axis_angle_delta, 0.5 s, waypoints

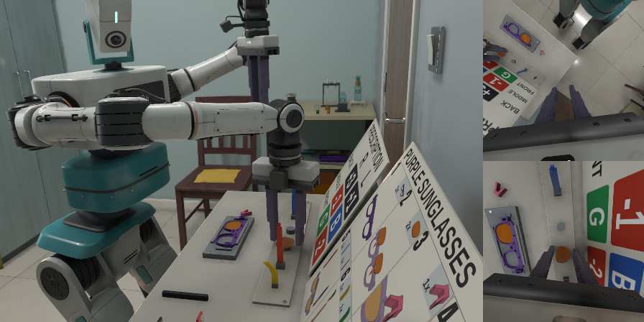R 546 -91 28, 0 0 -100, 100 -8 0, 46. L 388 191 271, 0 0 -100, -82 57 0, 29. Base. Camera 784 -831 438, -39 87 -29, 92 39 -6

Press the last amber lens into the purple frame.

right position: 0.0 0.0 0.4; rotation: 0.00 0.00 -1.00 4.3; gripper: 3.0
left position: 0.0 0.1 0.1
base: 0.0 0.0 0.0
